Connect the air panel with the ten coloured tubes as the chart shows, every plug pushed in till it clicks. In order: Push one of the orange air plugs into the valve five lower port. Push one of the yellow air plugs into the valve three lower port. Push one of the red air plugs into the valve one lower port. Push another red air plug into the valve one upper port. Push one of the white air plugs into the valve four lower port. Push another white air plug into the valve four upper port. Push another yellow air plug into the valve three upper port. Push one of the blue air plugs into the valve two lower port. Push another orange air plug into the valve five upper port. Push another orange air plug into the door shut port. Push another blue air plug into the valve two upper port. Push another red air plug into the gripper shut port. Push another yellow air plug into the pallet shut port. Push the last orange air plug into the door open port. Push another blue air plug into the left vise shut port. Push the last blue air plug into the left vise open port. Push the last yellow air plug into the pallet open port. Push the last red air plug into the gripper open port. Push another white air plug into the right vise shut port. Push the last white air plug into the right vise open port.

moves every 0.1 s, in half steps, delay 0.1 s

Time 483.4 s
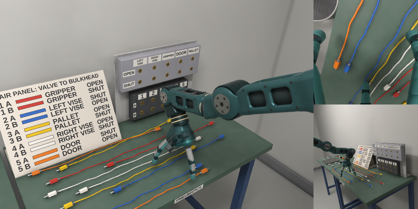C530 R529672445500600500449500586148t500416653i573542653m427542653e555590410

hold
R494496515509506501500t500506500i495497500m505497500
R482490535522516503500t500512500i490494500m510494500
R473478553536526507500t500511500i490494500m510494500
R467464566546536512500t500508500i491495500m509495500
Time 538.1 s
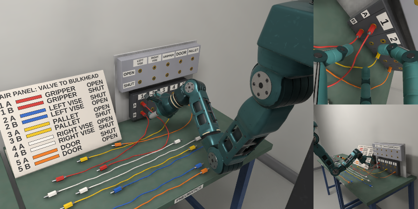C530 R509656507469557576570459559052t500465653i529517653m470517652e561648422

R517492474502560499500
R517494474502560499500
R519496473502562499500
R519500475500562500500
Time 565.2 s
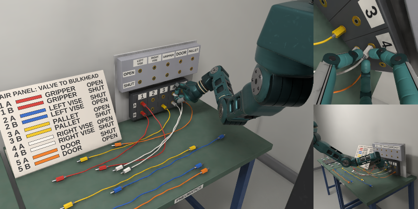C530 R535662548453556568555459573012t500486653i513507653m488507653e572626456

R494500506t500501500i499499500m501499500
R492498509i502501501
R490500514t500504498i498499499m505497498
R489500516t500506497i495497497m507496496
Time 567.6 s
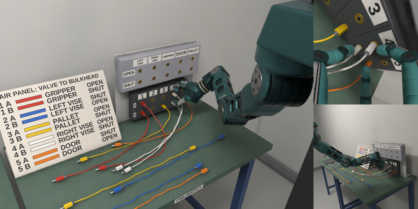C530 R537663547453558567555460573049t500466653i529516653m472516653e573627455

R530472431500516500500
R520474420500532500500
R505480412500548500500
R492488412502560499500
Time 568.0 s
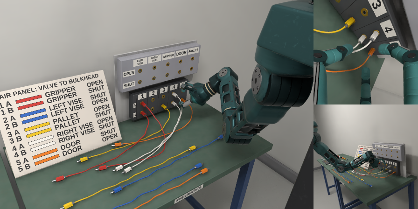C530 R543657533461558572563459566053t500465653i530517653m470517653e574639441

R485490415502566499500
R485492416502566499500
R488496418502566499500
R490500417501566502500
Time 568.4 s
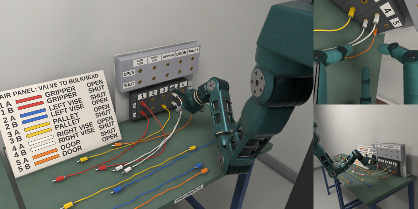C530 R542655515497558582585458532053t500465653i530517653m470517653e568650419

R490506417501566502500
R490514419502566499500
R491518421502566499500
R491522421502566499500
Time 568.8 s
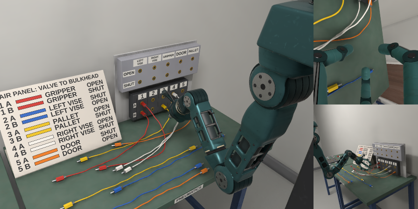C530 R540656498535557574590458489053t500465653i530517653m470517653e564652406

R492524423502566499500
R492530431502562499500
R499548452500544500500
R506566475500526500500
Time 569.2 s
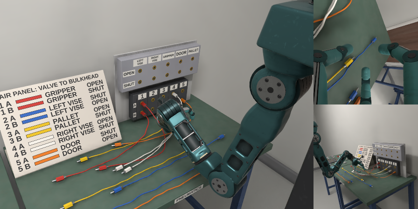C530 R539661481565556552576459449053t500465653i530517653m470517653e559652404

R510570492500512500500
R509562501
R505538503
R503514501
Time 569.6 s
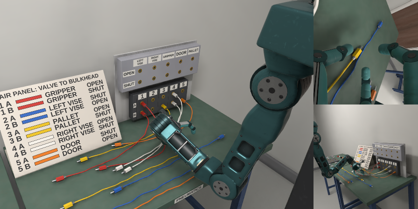C530 R541675478571555543569459440053t500465653i530517653m470517653e561652402

hold
hold
R507506502498504501500t500504500i497498500m503498500
R516514503498506501500t500506500i495497500m505497500
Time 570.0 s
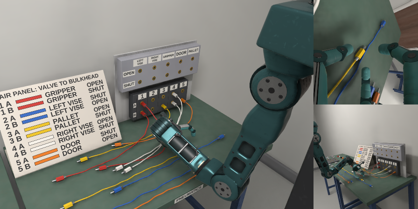C530 R541676478571556543569459440053t500465653i530517653m470517653e562653402

R519516506500506500500t500506500
R516516505500506500500t500506500i495497500m505497500
R512516504t500506500i495497500m505497500
R510516505500502500500t500506500i495497500m505497500
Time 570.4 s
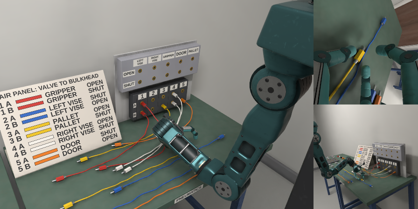C530 R544680479573556540566458438041t500472653i525515653m475514653e562653402

R508514504500502500500t500506500i495497500m505497500
R505512503t500506500i495497500m505497500
R503510501t500506500i495497500m505497500
R501508502t500506500i495497500m505497500
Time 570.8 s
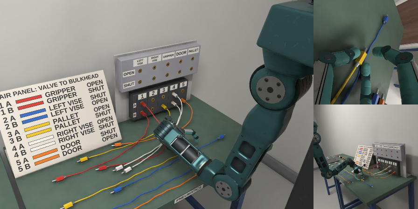C530 R546682480573556539565458437026t500480653i519511653m481511653e563653402

R501510502t500506500i495497500m504498500
R501512502t500500499i495497500m499500500
R500516500t500499499i495497499
R501518502t500507497i494496496m506496497
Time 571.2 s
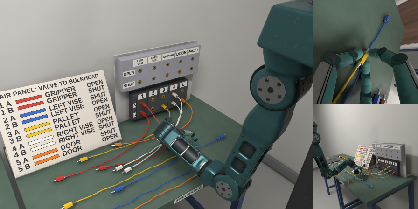C530 R546683480573556539565459436015t500485653i513508653m485509652e563653402

R500518500t500517492i483490488m518489490
Rt500525486i475485479m528484480
Rt500527484i478487481m531482477
Ri479488483
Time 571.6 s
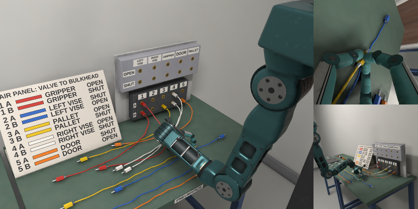C530 R546684480573555539565459436005t500487652i504502647m487508651e563653402

hold
Ri480489484
hold
hold
R497486499
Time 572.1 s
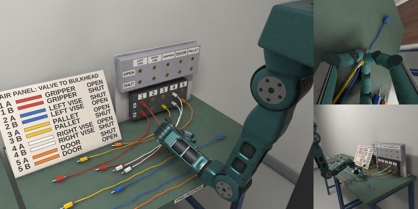C530 R546683480573555540565459436003t500488652i503502646m487507651e563653402

R493456498496498501500
R488428508498488501500
R485420518498476501500t500519489i489494491m522487483
R486424534498458501500t500517491i492495493m520489486
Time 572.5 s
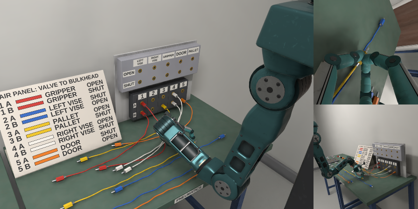C530 R544676480572556541568458439000t500489651i500500645m489506651e562653403

R486434549498444501500
R486440559498438501500t500512494i497499498m513492491
R484442562498438501500t500511495i498499499m512493493
R483444563498436501500t500512494i497498498m514492491
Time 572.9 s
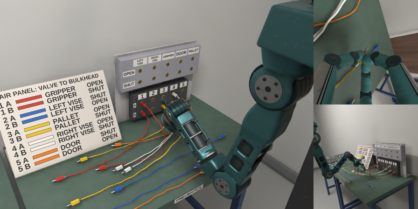C530 R541661490552558563585458468000t500489651i500500646m489506651e563653404

R483446563500436500500t500511494i498499498m513493492
R482454567498436501500
R480464574498436501500t500513493i495497496m515491490
R478480581498436501500t500516491i492495494m519489487
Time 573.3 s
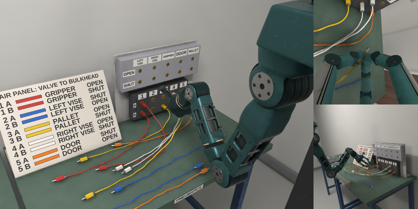C530 R537650504518559579590458510001t500489651i501501646m489507651e563651414

R477490585496436501500t500515492i493496495m517490488
R475498590496436501500t500516491i492495494m519489487
R475504590498438501500t500518490i489494492m522488485
R475520578499450503500t500521487i486492489m524486481
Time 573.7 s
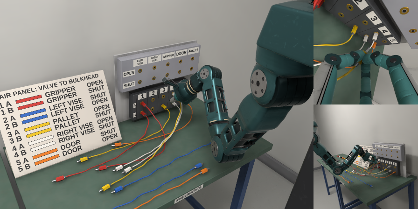C530 R531647522481561577576459550000t500489651i501501646m489506651e565643433

R476536562499466503500t500523486i484491487m527485479
R478552543500482500500t500524485i484491486m527484478
R478556528i484491486m528484478
R481546519
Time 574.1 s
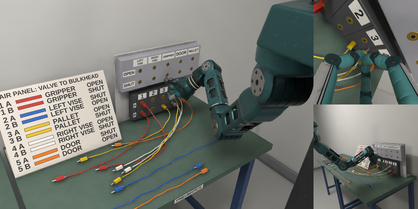C530 R526654536460561569561461569000t500489651i500500646m489506651e567635447

R486526515
R493510511
Rt500518490i490494492m521488485
R500500500t500516491i492496494m519489487
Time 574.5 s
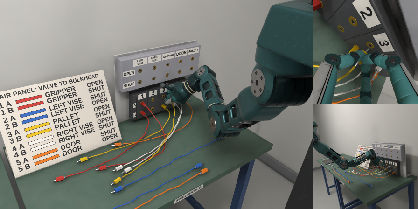C530 R523661539460561569560460569000t500489651i500500646m489506651e565633448

Rt500514493i495497497m516491490
R499500498497500499500t500511495i499499499m511493493
R497498503492500496500
R496496506489500491500t500511495
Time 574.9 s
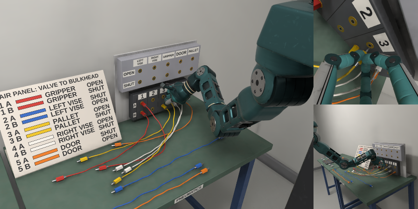C530 R523661539461561569560460569000t500489652i501500646m489506652e565633448

R494496508486500490500t500510495i499499499
R494498506486500490500
R494498506m511494493
R496498506497500497500i499500500m510494494
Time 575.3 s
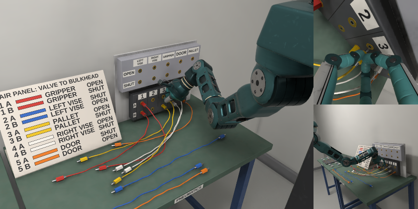C530 R522660541465569563558463573001t500489652i501501646m489507652e563628454

R496498508
R494500508t500509496
R494502506
hold
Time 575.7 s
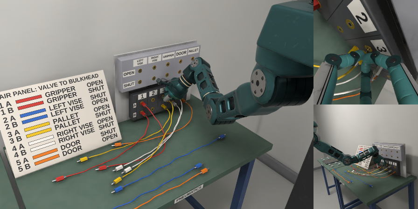C530 R521660542466571562557464574001t500489652i501501647m489507652e562625456

Rt500511494i497498498m512493492
Rt500513493i495497497m515492491
Rt500515491i493496494m518490488
R496500506t500517491i491495493m520489487
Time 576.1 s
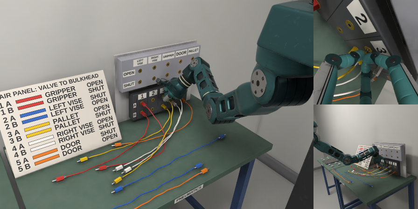C530 R521660542466571562557464574000t500489652i501501647m488507652e562625456

R493500511t500518489i489494491m522488484
R491500511t500519489i488493491m523487484
R489500512t500520488i488493490m523487483
R490500514i487493490m524487483
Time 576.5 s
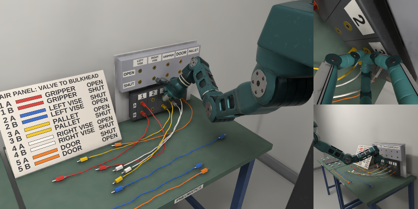C530 R520660543466571562557464574000t500489652i500500646m489506652e561624457

R489500516
R487502517
R483502520
R483502520
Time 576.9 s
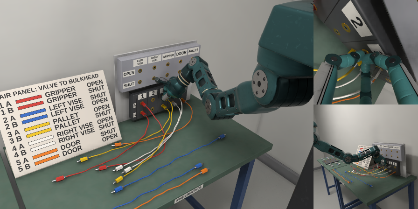C530 R520660544466571561557464574000t500489651i500500646m489506652e561622458

R482504523
hold
Rt500520489i490494491
hold
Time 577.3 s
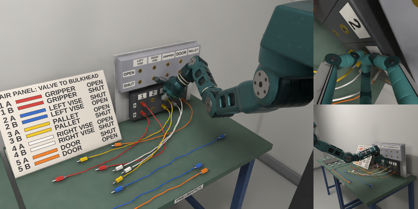C530 R519660545466571562557464574001t500489652i498499645m489506652e560621459

hold
R490504514t500518490i493496493m521488485
R494504508t500507495i503502500m511494493
R498502501t500496499i515509505m498501499
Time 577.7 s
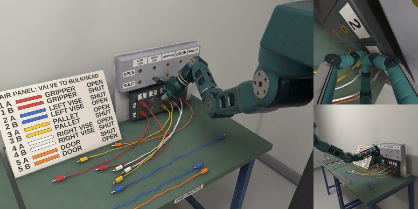C530 R519660545466571562557464573001t500489652i498499645m489506652e560621459

R503502495501500502500t500492501i519511507m494504501
R508504487509494508500t500491502i522513509
R515504480520488515500t500493502i522513509m494503502
R518508479522486516500t500498501i520511507m497502501
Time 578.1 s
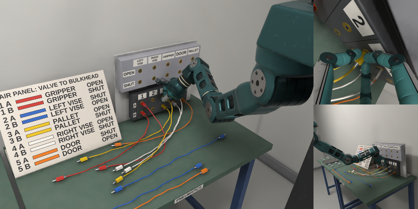C530 R520661543463568563557463573014t500481652i508504648m484509652e562626456

R518510479517490513500t500501500i510506503m499500500
R512508486509494508500i498499499
Ri493496498
Ri493496498
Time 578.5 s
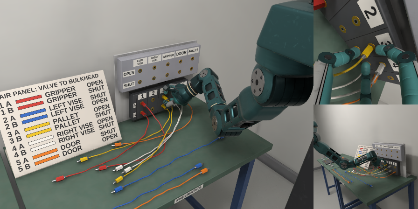C530 R523662539453556568555459573030t500480653i524514655m482510653e567633448

hold
R498500501t500504500i497498500m503498500
R498500501t500506500i495497500m505497500
R498500501t500506500i495497500
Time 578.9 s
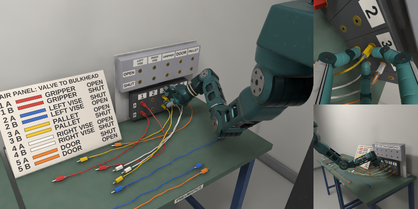C530 R523662539453556568555459573023t500481653i518510653m483510653e567633448

R498500501t500505500i495497500m505497500
R497500503t500503498i496498498m504498498
R496500506t500510495i487493493m513493493
R496500506t500511494i486492492m513492492
